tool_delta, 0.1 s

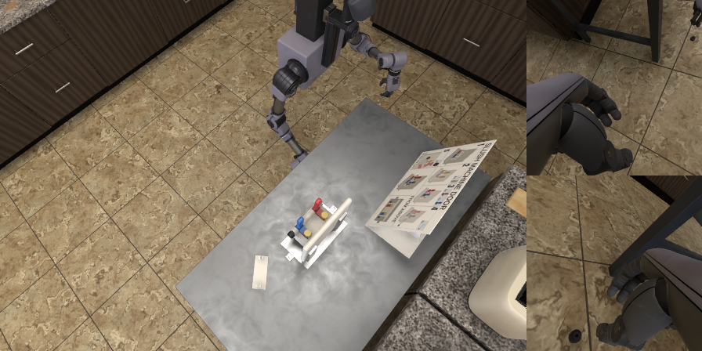R 187 1843 857, 0 100 0, 98 0 20, 38, tips 15 21 125, 23 73 126, 5 74 126, -11 40 66, -27 38 59. L 594 1433 1193, -15 89 44, -20 -46 87, 40, tips 15 -19 125, 23 -74 125, 5 -74 125, -11 -40 66, -27 -38 60. Base. Camera 2010, -7 91 42, 100 7 0

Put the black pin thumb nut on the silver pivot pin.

R500500510500500500501t500500500i500500500r500500500l500500500 L500495509500500500499t500500500i500500500m500500500r500500501l500499500 B500500500
